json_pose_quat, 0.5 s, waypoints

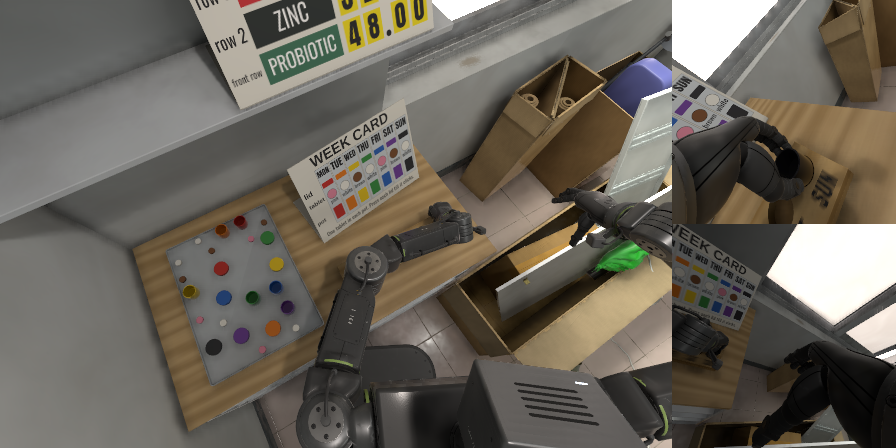R 420 -315 372, 0 0 -100, 100 0 0, 81, tips 13 -10 103, 18 89 104, 3 90 105, -11 90 102, -24 88 86. L 569 -158 57, 0 0 -100, -100 2 0, 34, tips 13 -15 104, 20 -62 105, 5 -62 105, -9 -36 47, -18 -35 43. Base. Camera 174 173 1009, 39 0 -92, -6 -100 -3
{"right": {"position": [0.420, -0.315, 0.372], "rotation": [0.001, -0.708, -0.707, 0.001], "gripper": 0.081, "thumb": [0.013, -0.010, 0.103], "index": [0.018, 0.089, 0.104], "middle": [0.003, 0.090, 0.105], "ring": [-0.011, 0.090, 0.102], "little": [-0.024, 0.088, 0.086]}, "left": {"position": [0.569, -0.158, 0.057], "rotation": [0.000, 0.699, -0.715, 0.002], "gripper": 0.034, "thumb": [0.013, -0.015, 0.104], "index": [0.020, -0.062, 0.105], "middle": [0.005, -0.062, 0.105], "ring": [-0.009, -0.036, 0.047], "little": [-0.018, -0.035, 0.043]}, "base": [0.000, 0.000, 0.000]}

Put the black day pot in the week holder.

{"right": {"position": [0.419, -0.315, 0.372]}, "left": {"position": [0.568, -0.159, 0.044], "rotation": [-0.003, 0.699, -0.715, -0.001], "gripper": 0.019, "thumb": [0.014, -0.027, 0.102], "index": [0.019, -0.055, 0.104], "middle": [0.005, -0.056, 0.104]}}
